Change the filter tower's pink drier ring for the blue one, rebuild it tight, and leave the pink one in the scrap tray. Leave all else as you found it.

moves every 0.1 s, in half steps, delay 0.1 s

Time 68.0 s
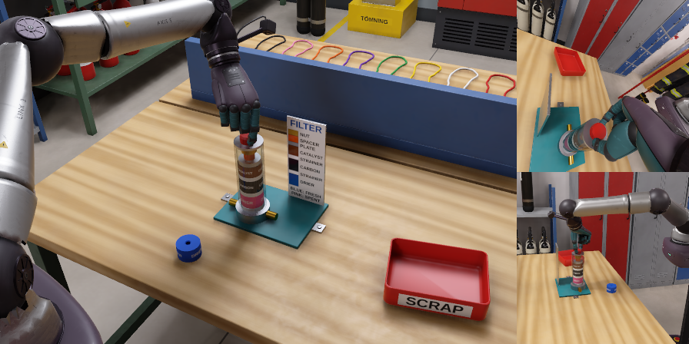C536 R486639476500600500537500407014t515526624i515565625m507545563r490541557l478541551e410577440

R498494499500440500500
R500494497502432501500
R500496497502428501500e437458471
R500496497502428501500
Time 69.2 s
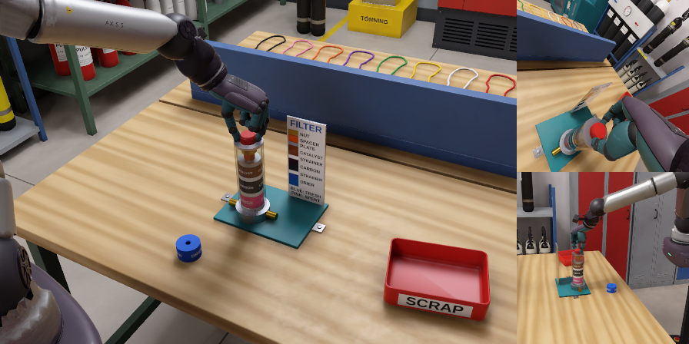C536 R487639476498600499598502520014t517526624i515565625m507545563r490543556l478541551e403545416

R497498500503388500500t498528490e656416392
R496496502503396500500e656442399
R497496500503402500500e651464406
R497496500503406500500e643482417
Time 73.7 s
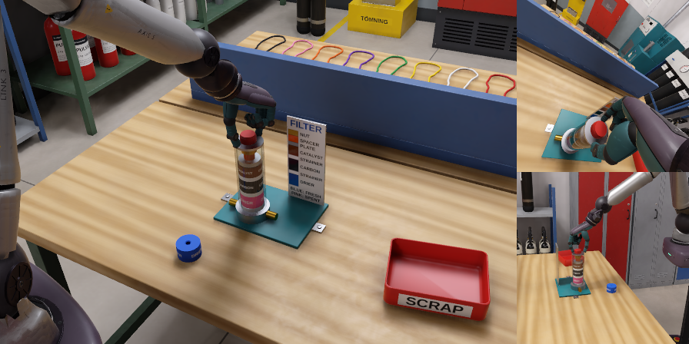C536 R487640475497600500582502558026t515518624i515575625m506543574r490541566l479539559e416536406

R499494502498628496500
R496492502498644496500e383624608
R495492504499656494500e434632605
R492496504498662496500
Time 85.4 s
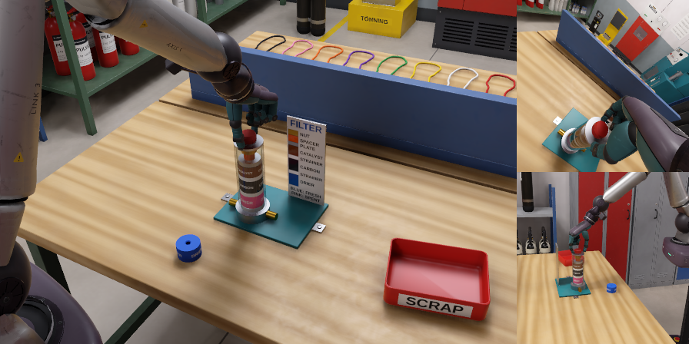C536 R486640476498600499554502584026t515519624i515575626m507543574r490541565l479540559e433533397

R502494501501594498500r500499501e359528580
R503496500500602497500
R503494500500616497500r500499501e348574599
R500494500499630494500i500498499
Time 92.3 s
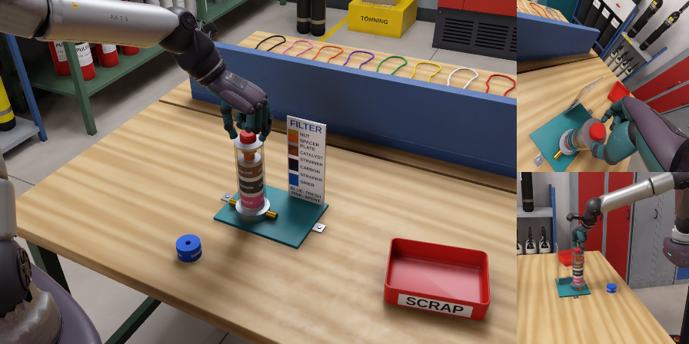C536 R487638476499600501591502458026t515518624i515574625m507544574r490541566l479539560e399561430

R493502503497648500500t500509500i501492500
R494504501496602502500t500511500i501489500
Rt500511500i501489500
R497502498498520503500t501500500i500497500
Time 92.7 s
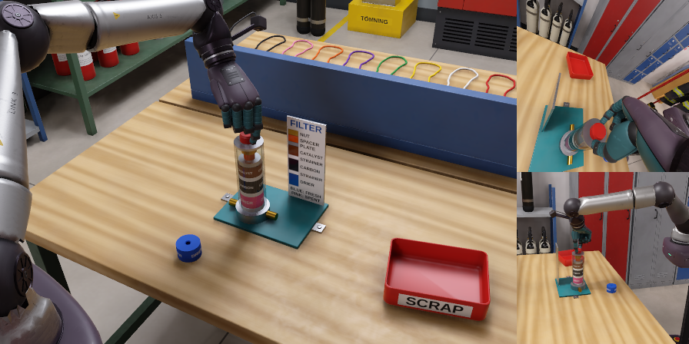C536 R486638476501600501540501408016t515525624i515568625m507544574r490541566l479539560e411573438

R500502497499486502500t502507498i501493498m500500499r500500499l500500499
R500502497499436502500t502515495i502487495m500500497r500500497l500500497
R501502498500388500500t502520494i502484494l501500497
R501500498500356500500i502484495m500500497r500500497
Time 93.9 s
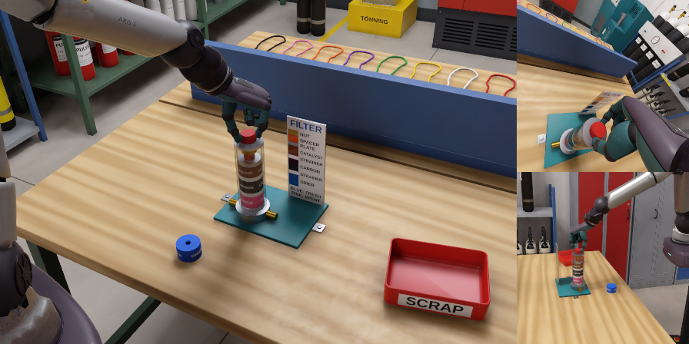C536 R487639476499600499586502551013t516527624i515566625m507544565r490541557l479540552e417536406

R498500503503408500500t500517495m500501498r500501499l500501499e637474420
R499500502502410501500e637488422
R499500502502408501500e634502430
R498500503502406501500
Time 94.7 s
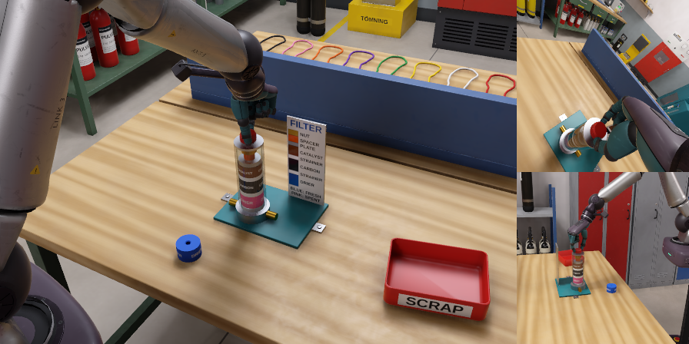C536 R487639476501600498496502600014t514527624i515567625m507545562r490542556l478541551e457538387

R496500502503336507500t504518495i503481494r499501499
R496500499501334506500
R496500499499334504500
R495500497499334504500
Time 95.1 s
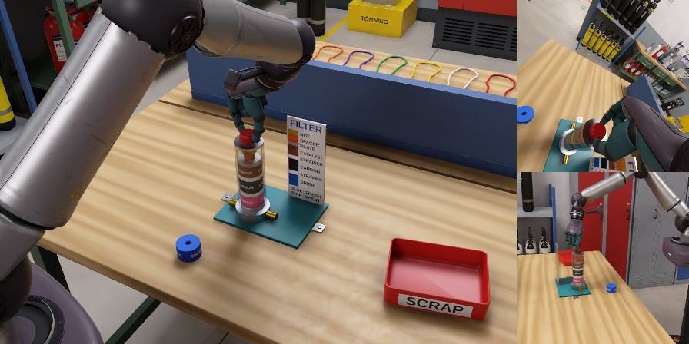C536 R487638477502600500421501561015t515526624i515565625m507545562r490543556l478541551e473554394

R496500495498356503500
R496500495497404505500t502520494i503484495
hold
R498500496496480502500
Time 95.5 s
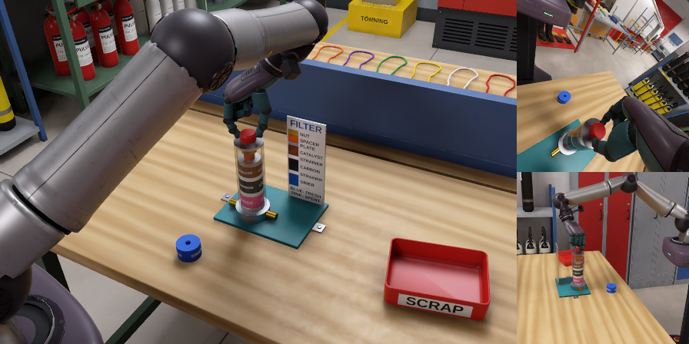C536 R486638477500600501400500494015t515526624i516565625m507545562r490543556l478541551e475568406

hold
hold
hold
R499500494499502502500t501511498i501491498
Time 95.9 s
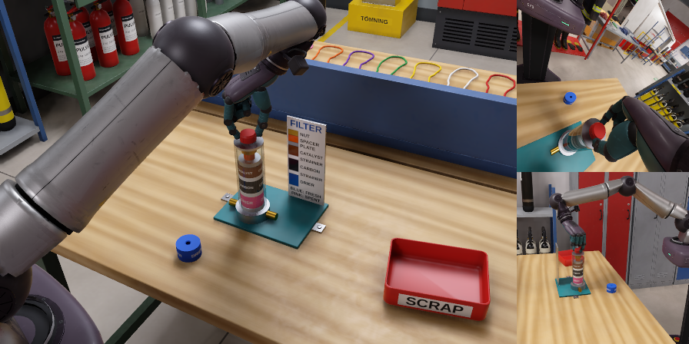C536 R486638477500600501401500489015t515526624i516565625m507545562r490543556l478541551e474569407

R499500494499512502500t500501500i500499500
R501500496499554502500t500498500i500502500
R500500497499602502500t500496500i500504500e500428427
R502500497499640502500t501495500i500507500m500499502r500499502l500499502
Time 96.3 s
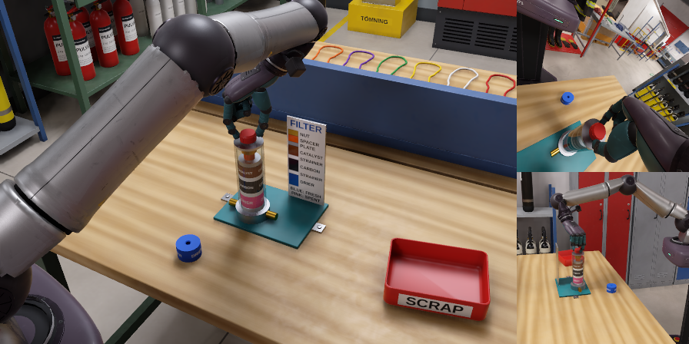C536 R486639477500600500400500509019t514523624i516568625m507545562r490543556l478541551e475565403

R502498497499660502500t501495500i500507500m500499506r500498504l500499503
R503498495499666502500t501497500r500499503
R503498495499670502500t500499500m499500506r500499506l501499505
R505500493500670500500m499500506
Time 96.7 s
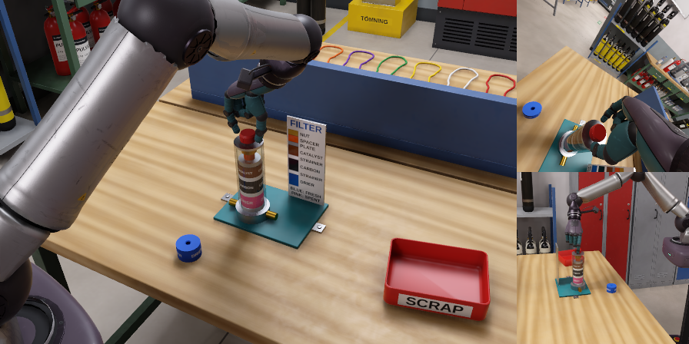C536 R486638477500600499440501580026t515518624i516575625m507544569r490541560l478540555e468547389

R505500493500668500500r500500504l500500503
R503500492503650500500i499500500m500500503r500500502l500500502
R503498495503630500500r500500502
R503496495503612500500
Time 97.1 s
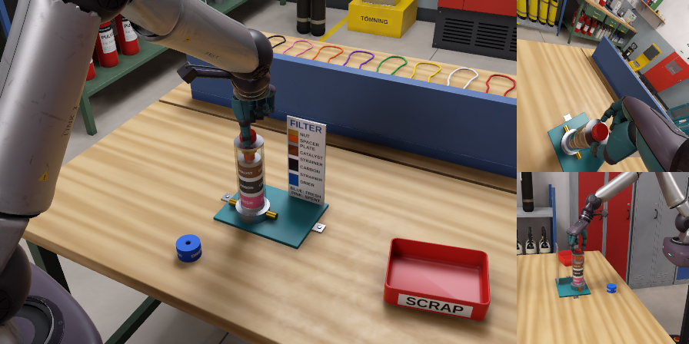C536 R486639476499600498517502598026t515518624i515575625m506544574r490541565l478539559e448535389

R504494498503602500500m500500501l501500501e360482564
R503494500503596500500e358496571
R502494501502594497500e360512575
R502494501501594498500
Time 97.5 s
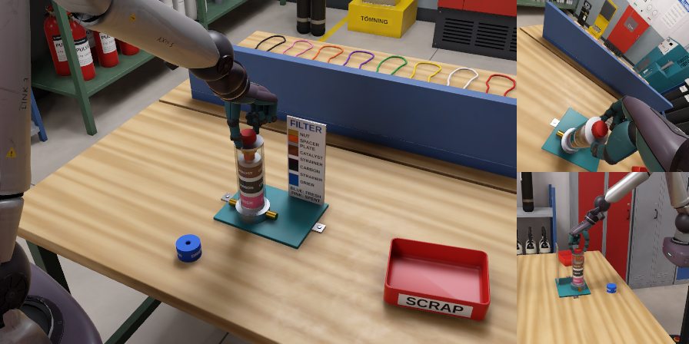C536 R486639476498600499564502577026t515518624i515575625m506543574r490541566l479539559e428533399

R502494501500604497500
R502494501500616497500e344576601
R500492503499632494500
R499490504499646494500e388616607
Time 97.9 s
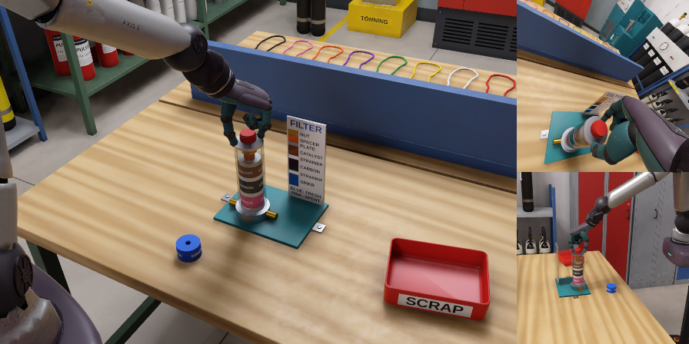C536 R486639475497600499595503530026t515518624i515575625m506543574r490541566l479539559e406542414

R499490504499658494500e434626608
R497492505499664494500e488628604
R496498502498668496500e535630600
R496500502497670498500
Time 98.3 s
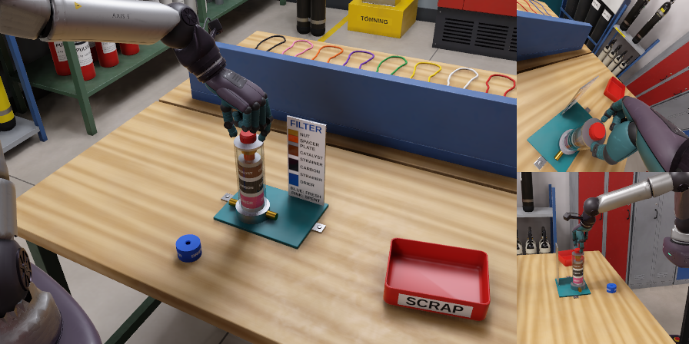C536 R487638476499600501586502449026t515518624i515575625m506543574r490541566l479539559e400560429

R494502501497650498500t500509500i500491500
R494502501496602499500t500512500i500489500
R496502499497554500500t500511500i501488500
R497500498499520502500t500501499i500499499
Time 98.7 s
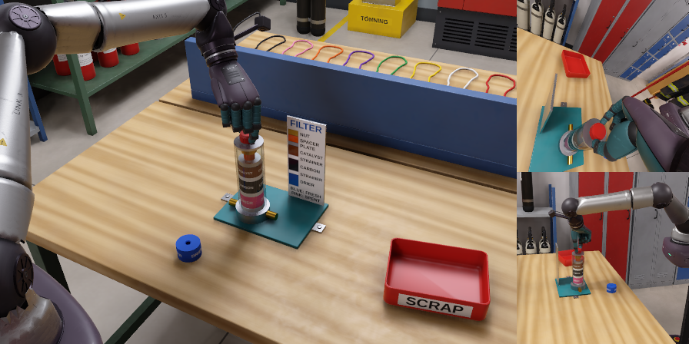C536 R486638476500600500539500408016t514525625i515567626m506543574r490541566l479539559e412573438

R498500499500488500500t501508497i501492497m500500498r500500499l500500499
R500500497500436500500t502516495i502486495m500500497r500500497l500500497
R501498498500390500500t502519495i502483495m500500497l501500497
R502496497500356500500t502519495i502483495m500500497r500500497
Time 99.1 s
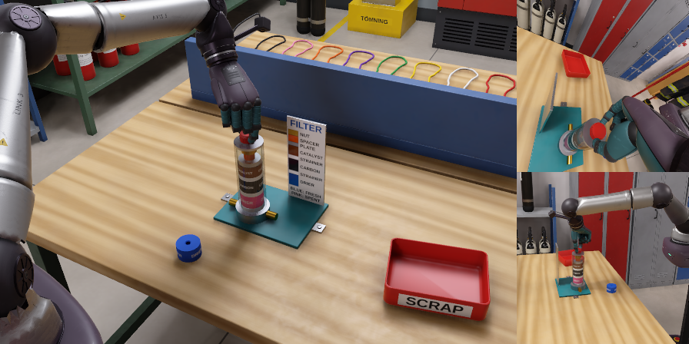C536 R486638476499600501558501419014t515526624i515566625m506544572r490541563l479539557e406569436

R502496497500340500500t502517496i503484496m500500497r500500497l501501498
R503498500501334498500i503483495m500500497l500500498
R503498500501338498500t502519495m500500497r500500497l500500498
R502500501502348497500m500500497l500500498
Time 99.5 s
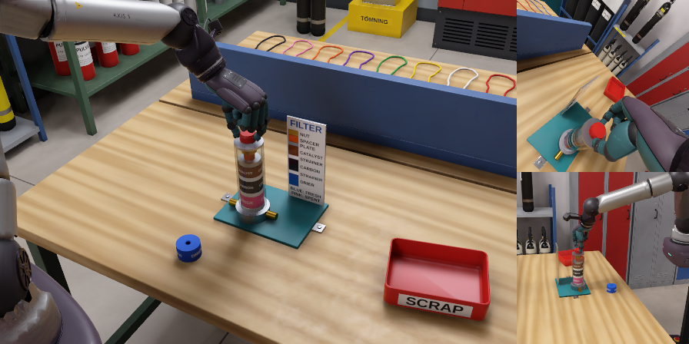C536 R487638476498600500600502490014t516526624i515566625m506544568r490541560l479540555e400550422

R499500502502360497500m500500497r500501497l500501498
R499500502502374497500
R498498503503388500500t500518495i503483495m500500497r500501498l500501498e639434402
R498498503503400500500
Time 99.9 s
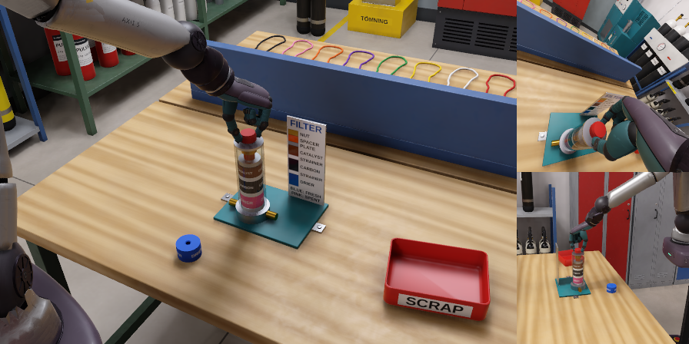C536 R487638476499600499582502557013t517528624i515567625m506544565r490541557l478541552e417535406

R498498503503406500500e639474416
R498498503503408500500t499516495m500501499r500501499l500501499e637488422
R498498503502408501500e630504432
R498498503502406501500
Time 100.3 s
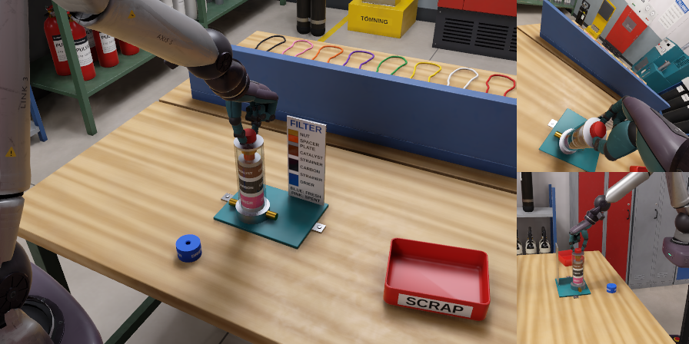C536 R487638476501600499545501590013t515528624i516567625m506545563r490542556l478542551e437532394

R498498503502394504500e633532446
R497498505502372504500
R497498505502352504500t503516495i502481494
R495496504504340505500
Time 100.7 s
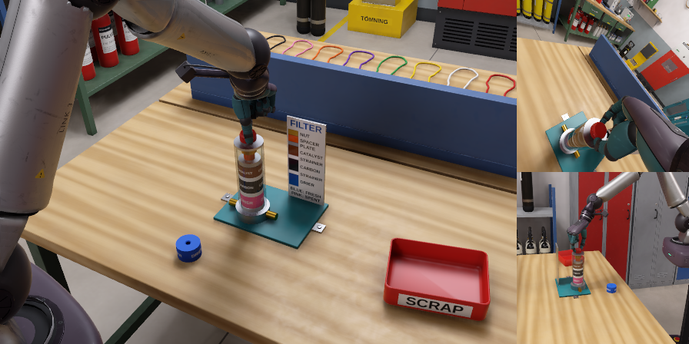C536 R487638477501600498483502599014t513527624i515567625m506545563r490542556l478542551e457538387

R496496502504336505500
R496496499501334506500
R496496499499334504500t504519495i503484495
R497498498499334502500
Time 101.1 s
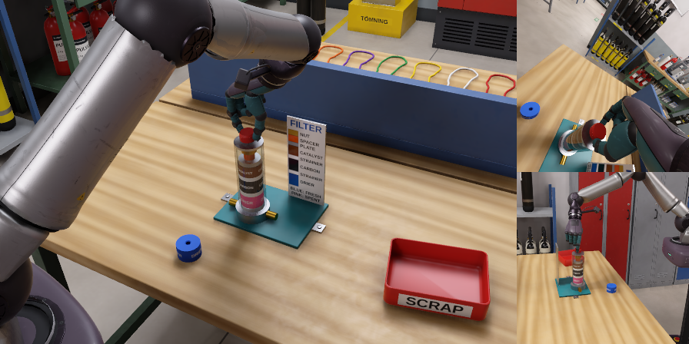C536 R486638477501600501413500549014t515526624i515565625m506545562r490542556l478542551e473555394

R498498496499362502500
R498494496498410503500
R498492496496454502500
hold
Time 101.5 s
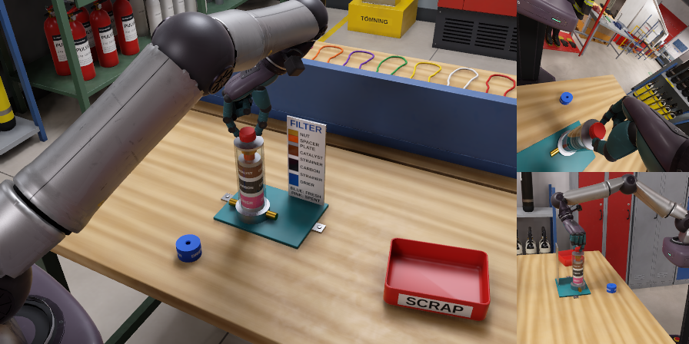C536 R486637477500600501400500492014t516526624i516565625m506545563r490542556l478542551e475568406

hold
hold
Rt500519495
hold
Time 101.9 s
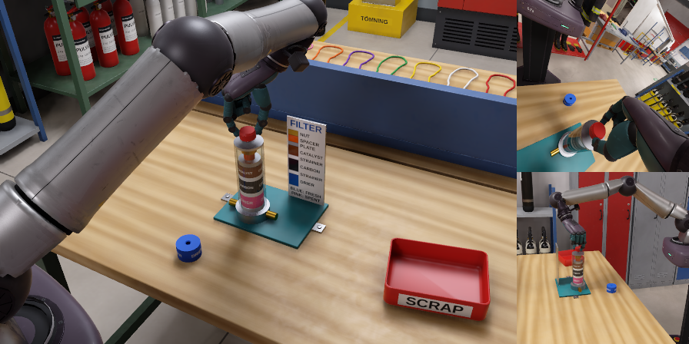C536 R486637477499600500401499489014t516526624i516565625m506545563r490542556l478542551e474569407

hold
hold
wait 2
R498500499
hold
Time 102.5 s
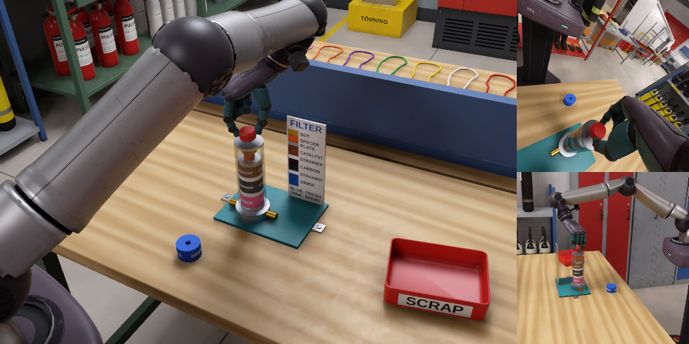C536 R486637477499600500401499489014t515527624i516566625m506545563r490542556l478542551e474569407

hold
R501486498500502500500
R505474493500506500500
R525466478500522500500
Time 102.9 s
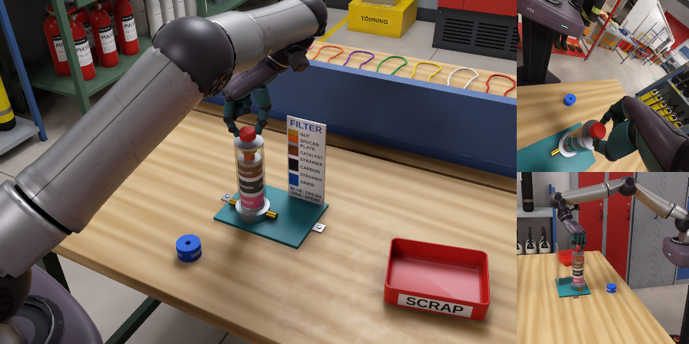C536 R486636477499600500401499490014t515527624i516566625m506545563r490542556l478542551e474568407

R546468462500542500500t502518495i502483495
R573482444500570500500e518448418
R592496435500594500500
R601516432500610500500
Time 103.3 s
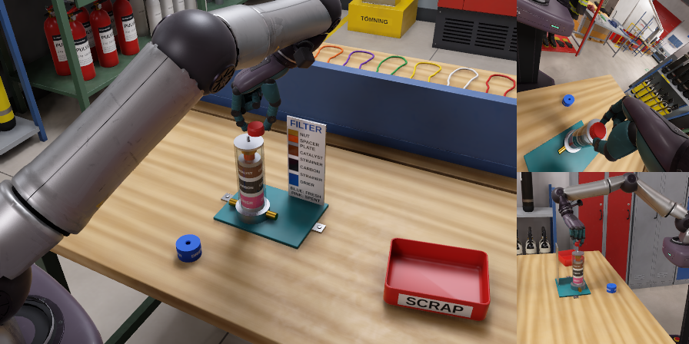C536 R494632471499600500401500513014t515527624i515566625m506545562r490542556l478542551e477562397

R602534437500618500500
R599552445500622500500
R596566453501622498500
R595582462501618498500
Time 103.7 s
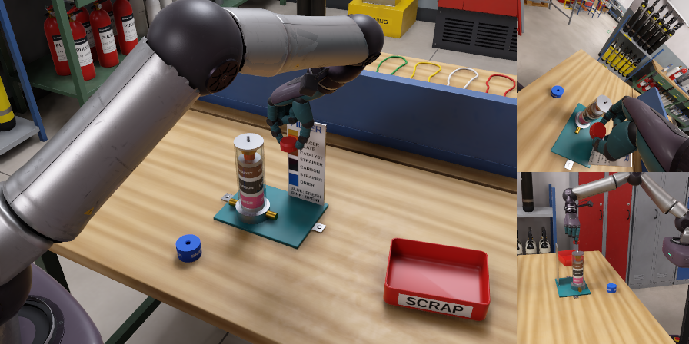C536 R510637462499600500428499569014t515527624i515566625m506545562r490542556l478542551e478555383

R594594470501608498500
R590606483498580499500
R584614495498552499500
R573622514
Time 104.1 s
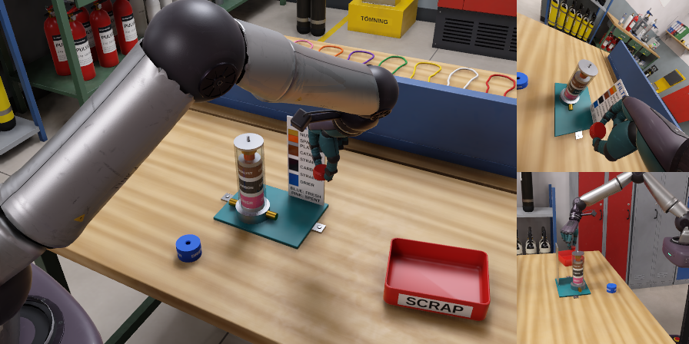C536 R524652457499600500474500596014t515527624i515566625m506545562r490542556l478542551e482557380

R561626528
R541624546
R524618553
R510604546
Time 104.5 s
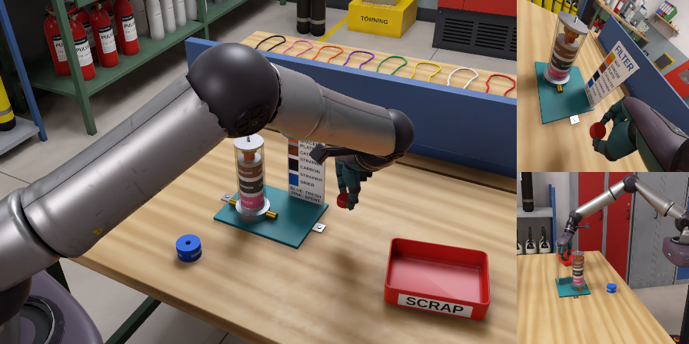C536 R534671461499600499481500598014t515527624i515566625m506545562r490542556l478542551e489574386

R500588532
R497564515
R497544508
R496524502501500498500
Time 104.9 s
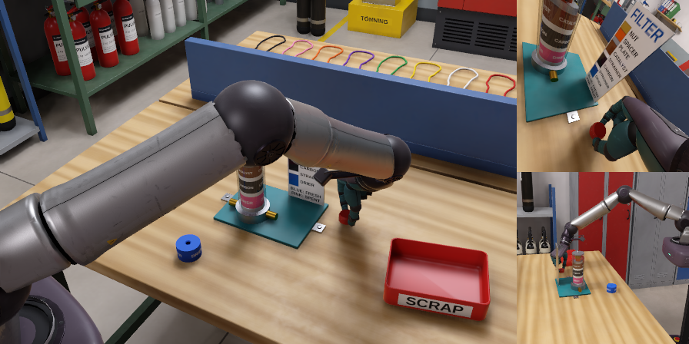C536 R535685466499600499481500598014t515527624i515566625m506545563r490542556l478542551e492584390

R497512500
hold
hold
Rt501513496i502487496
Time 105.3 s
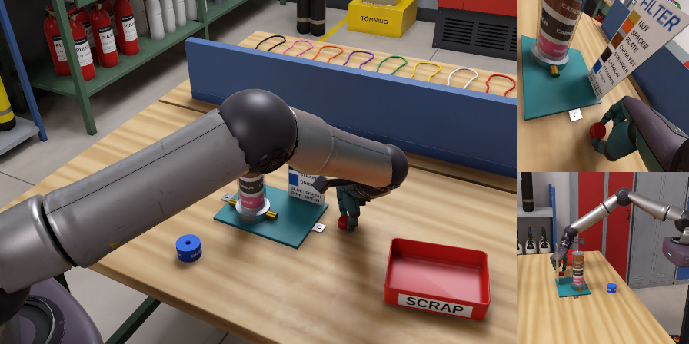C536 R535687466499600500481500598014t515526624i515566625m506545563r490542556l478542551e492585390

R498498499t501505499i501495499
R498496499t500499500i500501500
R497492500t500497500i500503500
R497474500t500495500i500505500
R498454499t500498500i500502500m500499503r500499502l500499501
R498442489500498500500t500492500i500508500m500499505r500498503
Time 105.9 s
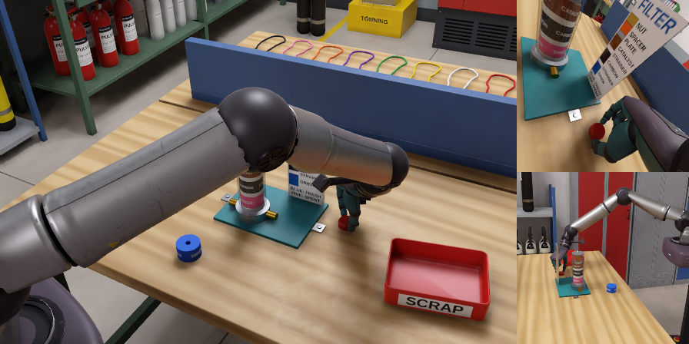C536 R535684466500600500481500598021t515522624i515571625m506544563r490542556l478542551e492583389

R496438475500496500500t500482500i500519500m500500506r500498506l501498505e488450482
R491424457500492500500t500482500m500500506r500500504l501499503
R486406444500488500500t500488500m500500506r500500503l501498504
R476386440500484500500r500500502l501498503
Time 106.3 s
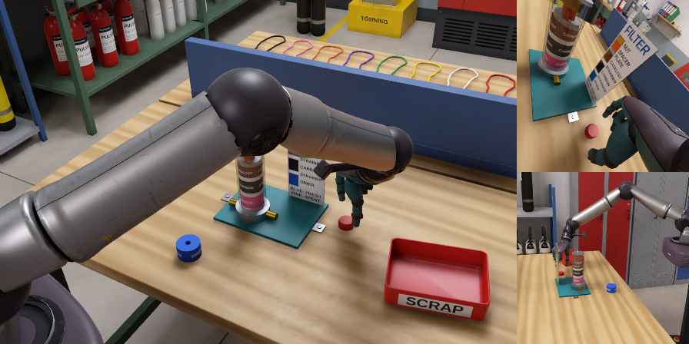C536 R534673461500600500478500597047t515505624i515589625m506544571r490541562l479540555e490573385

R462372446500482500500m500500503r500500502
R446366465500480500500r500500502l500500502
R433366485500478500500r500500502
R419374507500476500500r500500502
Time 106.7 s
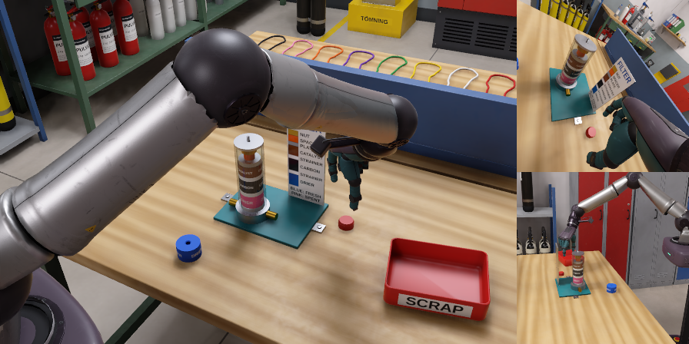C536 R528653455500600500468500595049t515503624i515590625m506544574r490540564l479538558e483558378

R408384526499476502500l500500501
R397400545499476502500
R390416560499476502500
R383436570500476500500l500501501
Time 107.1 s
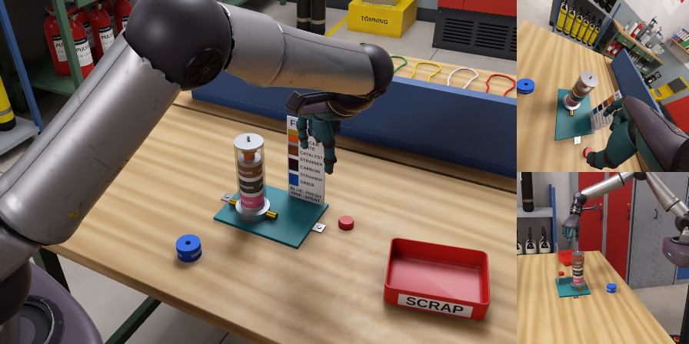C536 R513636460500600500456500590049t515503624i515590625m506544574r490541566l478538559e474548378

R378456576500478500500
R378480576500480500500
R382502571500482500500
R405520556
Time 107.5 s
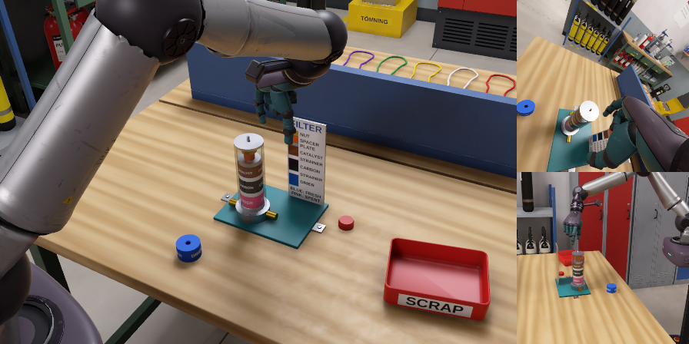C536 R495632472500600500446500584049t515503624i515590625m506544574r490541566l478539560e468545383

R430534537500492500500e488504531
R459552520
R479566510
R490568503
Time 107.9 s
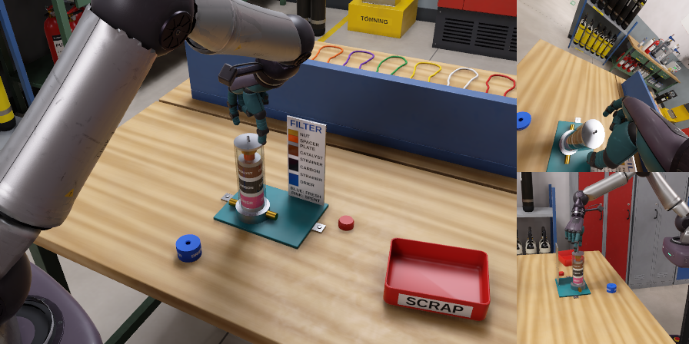C536 R486638477500600500443500582049t515503624i515590625m506544574r490541566l478539560e468546388

R497562500
R498544499
R498528499
hold
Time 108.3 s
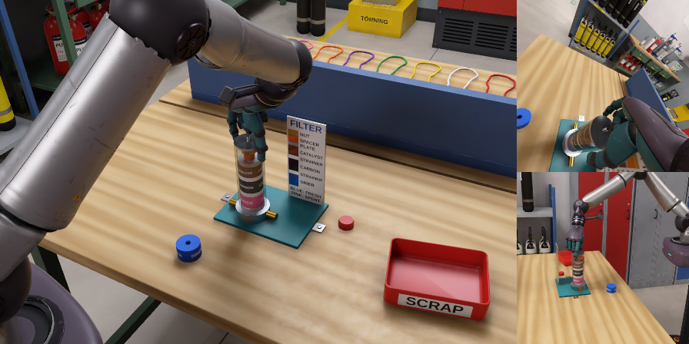C536 R486647477500600500443500582049t515503624i515590625m506544574r490541566l478539560e470549389

hold
hold
Rt500506500i500493500
Rt500512500i500487500
Rt500512500i500487500
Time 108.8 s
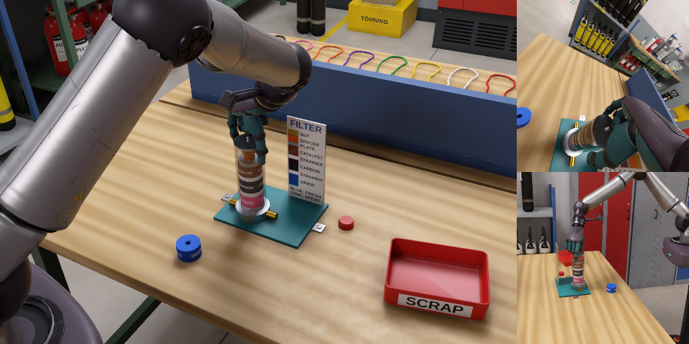C536 R486647477500600500443500582044t515506624i515586625m506544574r490541566l478539560e471550389

Rt500511500i500489500
Rt500502500i500497500
Rt501507499i501492499m500500498r500500498l501500498
Rt501513498i502487498m500500497r500500497
Rt501515498i502486498m500500497l501500497
Rt500516498i501485498m500500497r500500497
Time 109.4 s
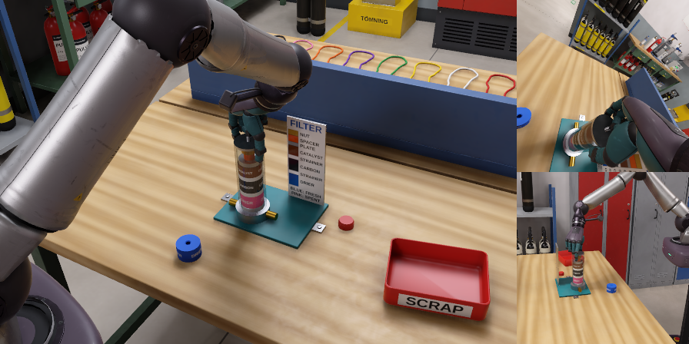C536 R486647477500600500443500582035t515511624i515579625m506544572r490541564l479539558e471550389

Rt501516499m500500497r500500497l501500498
Rm500500497l500500498
Rm500500497r500500497l500500498
hold
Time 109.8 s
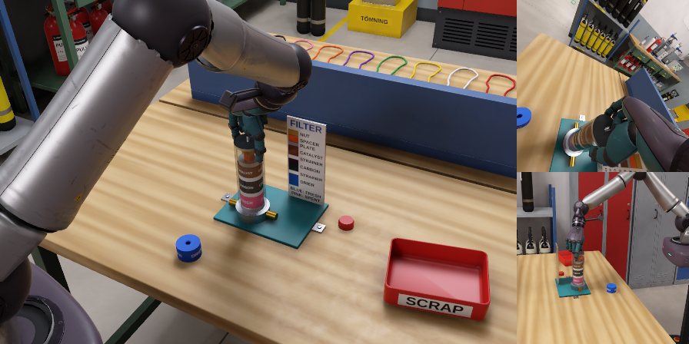C536 R486647477500600500443500582035t515512624i515579625m506544568r491540560l479539555e471550389

Rm500500497r500501497l500501498
hold
R499496502m500500497l500501498
R499482502m500501498r499501498l500501498
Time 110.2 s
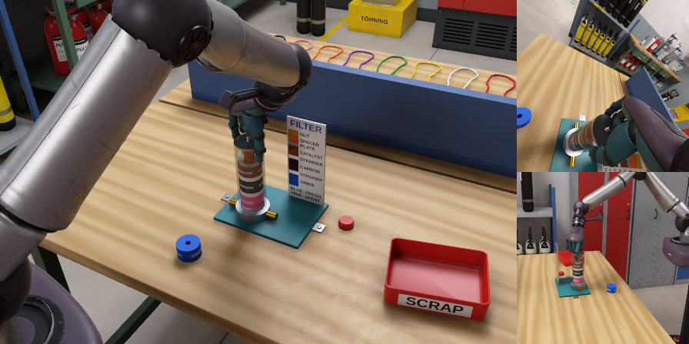C536 R486647477500600500443500582035t515512624i515579625m506544564r491541558l479541553e471550389

R497462500
R498432499
R498410499
R498392499
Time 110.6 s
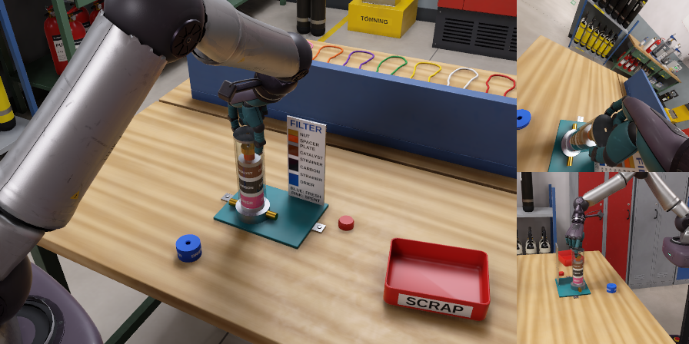C536 R486639477500600500443500582036t515512624i515579625m506545563r490542556l478541551e468546388

R497382500
R497376500
R497376500
R497376500
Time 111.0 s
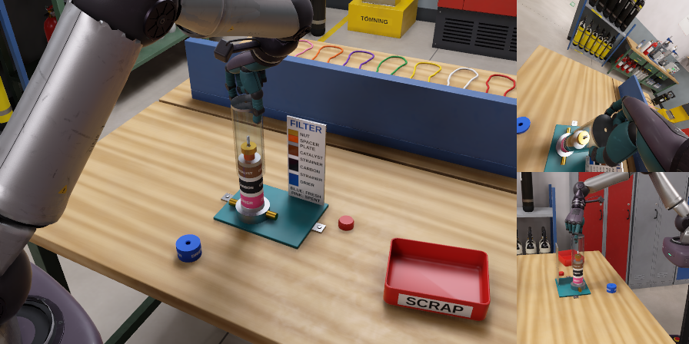C536 R486621477500600500443500582036t515512624i515579625m506545563r490542556l478541551e462541385

R497380500
R498394506
R500414517
R507442549500504500500
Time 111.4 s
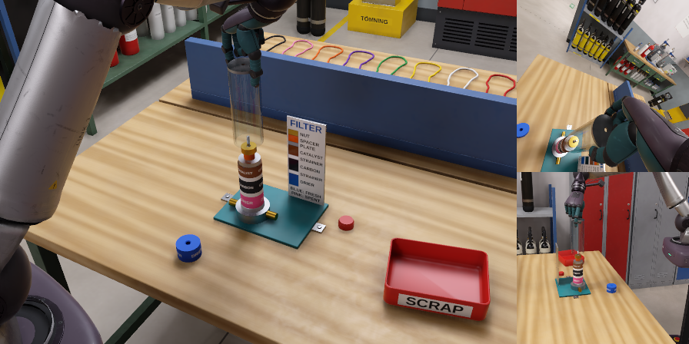C536 R486604477500600500443500582036t515512624i515579625m506545563r490542556l478541551e459538384

R514470578500508500500
R516510596500514500500
R516550596500516500500
R515586586500518500500
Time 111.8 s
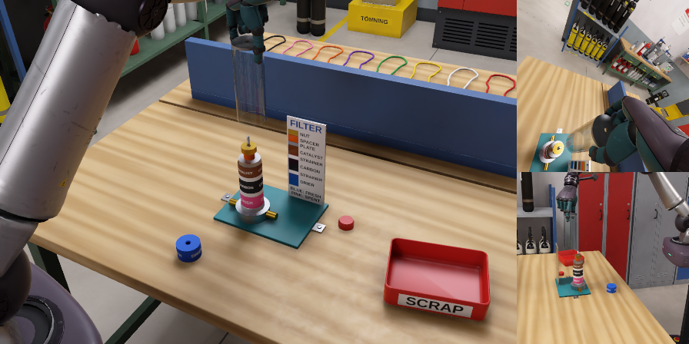C536 R489603490500600500448500585036t515512624i515579625m506545563r490542556l478541551e462544393

R515610576500520500500
R520622570500522500500
R522628567501522498500
R525628566501520498500
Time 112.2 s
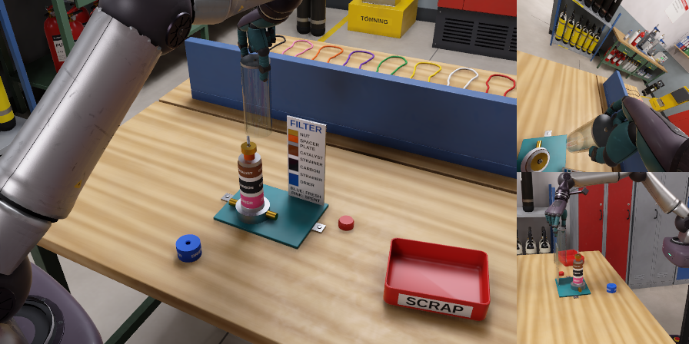C536 R492620502499600500457500590036t515512624i515579625m506545563r490542556l478541551e465554403

R526628567501520498500
R526628564501518498500
R523624558501518498500
R516610543501514498500
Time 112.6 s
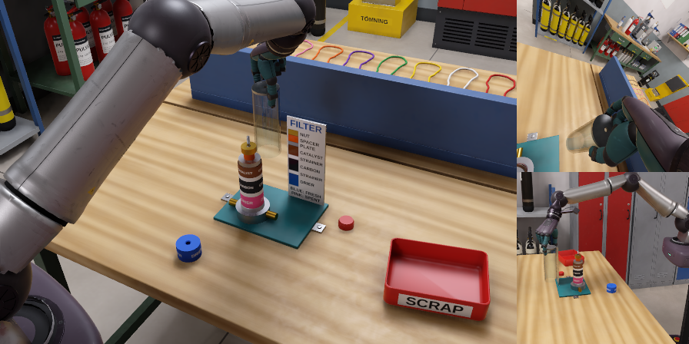C536 R496640512499600500467500594036t515512624i515579625m506545563r490542556l478541551e469567412

R509592526
R504568512
R500546503
R499526502t500516498r500501500
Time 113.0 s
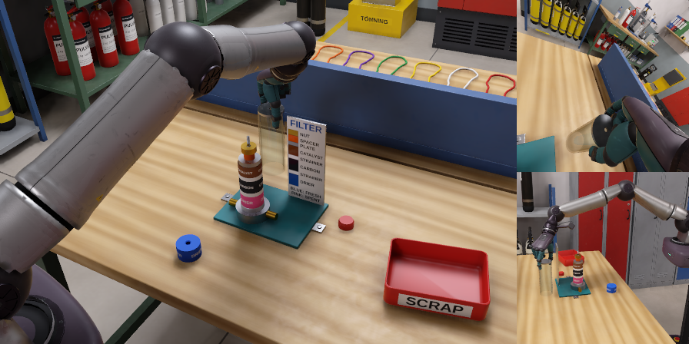C536 R498653515500600500470500595036t515512624i515579625m506545563r490542556l478541551e470574416

hold
hold
hold
Rt501512499i502488499
R498498499t500504500i500496500
